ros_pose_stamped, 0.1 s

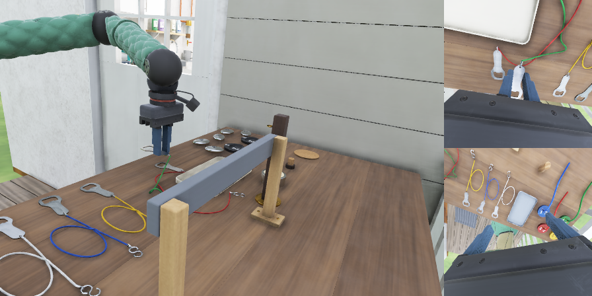R 592 -389 352, 0 0 -100, 0 -100 0, 110. L 783 22 77, 0 0 -100, -66 -76 0, 20. Camera 827 -702 348, 15 93 -33, 99 -12 9
right_pose: {position: {x: 0.5924, y: -0.3889, z: 0.3521}, orientation: {x: -1.000, y: 0.000, z: 0.001, w: 0.001}}
right_gripper: {position: 0.1100}
left_pose: {position: {x: 0.7830, y: 0.0223, z: 0.0773}, orientation: {x: -0.937, y: 0.350, z: 0.002, w: 0.001}}
left_gripper: {position: 0.0204}

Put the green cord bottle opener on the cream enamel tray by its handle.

right_pose: {position: {x: 0.5922, y: -0.3888, z: 0.3522}, orientation: {x: -1.000, y: 0.000, z: 0.000, w: 0.000}}
left_pose: {position: {x: 0.7955, y: 0.0172, z: 0.0803}, orientation: {x: -0.905, y: 0.426, z: -0.002, w: 0.002}}
left_gripper: {position: 0.0000}
